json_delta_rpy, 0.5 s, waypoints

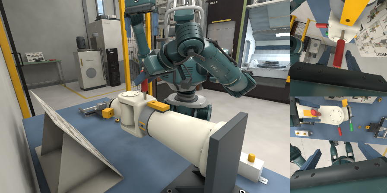R 414 -48 463, 0 0 -100, 0 -100 0, 110. L 533 26 305, -26 -78 -57, 95 -32 0, 44. Base. Camera 969 290 417, -81 -49 -32, -50 86 -4

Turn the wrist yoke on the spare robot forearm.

{"right": {"position": {"x": -1.0, "y": 0.7, "z": 0.5}, "rotation": {"roll": 0.0, "pitch": -0.1, "yaw": 0.0}}, "left": {"position": {"x": -0.8, "y": -3.5, "z": -1.7}, "grip": 0.19}, "base": {"forward": -0.1, "left": 0.2, "turn_left": 0.0}}
